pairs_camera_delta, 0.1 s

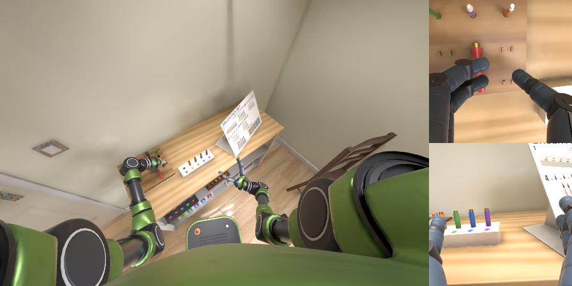R 97 147 896, -58 -79 20, 80 -50 33, 126, tips 0 -75 146, 12 74 147, -12 74 147. L -348 155 916, 0 31 95, 88 -46 15, 26, tips 0 22 145, 12 -21 147, -12 -21 147. Base. Camera 940, 0 -54 -84

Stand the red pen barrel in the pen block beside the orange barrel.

R: position x=+0 y=+0 z=+0 thumb thumb_x=+0 thumb_y=+0 thumb_z=+0 index index_x=+0 index_y=+0 index_z=+0 middle middle_x=+0 middle_y=+0 middle_z=+0 | L: position x=-25 y=+13 z=+11 rotation rx=-11.6 ry=-2.4 rz=-5.6 grip=-1 index index_x=+0 index_y=+0 index_z=+0 middle middle_x=+0 middle_y=+0 middle_z=+0 | base forward=+0 left=+0 turn_left=+0.0
